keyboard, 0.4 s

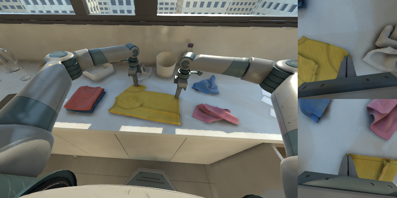R 196 502 481, 0 100 0, -18 0 -98, 2. L -101 502 609, 0 100 0, 18 0 98, 3. Base. Head 6 47. Camera 517, 0 74 67, 100 0 0

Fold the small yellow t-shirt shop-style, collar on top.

R> a1 r13 s4 i2 x2 L> a2 r33 s9 i2 x1
